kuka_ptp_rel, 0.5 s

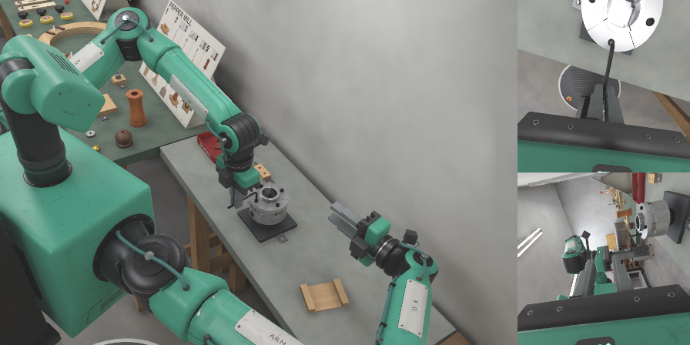R joints 104 92 -117 106 2 66 -13, 471 -377 1091, 18 98 1, 0 1 -100, 25. L joints 112 -1 -103 101 -69 73 85, 415 -140 1015, -1 0 -100, -21 -98 0, 4. Torso joints 615. Base. Camera -237 -661 1855, 61 43 -66, 61 -79 5

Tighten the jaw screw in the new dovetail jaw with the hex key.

R: PTP_REL {A1 0.06, A2 -0.03, A3 0.07, A4 -0.01, A5 -0.02, A6 -0.02, A7 0.16}
L: PTP_REL {A1 -3.75, A2 6.41, A3 2.06, A4 1.39, A5 -3.56, A6 4.09, A7 -44.70}
L: GRIP(3.9)
SET_torso({t1 -1.0})
